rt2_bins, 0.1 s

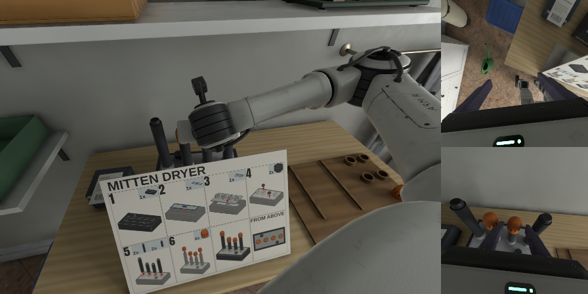R 533 -240 234, 70 -31 -65, -41 -91 0, 61. L 381 260 276, 0 0 -100, 20 -98 0, 128. Base. Head -32 42. Camera 141 -44 574, 63 -39 -67, -53 -85 0

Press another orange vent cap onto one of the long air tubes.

0 115 123 131 131 134 123 134 128 128 128 128 128 128 0 128 128 128 128 128
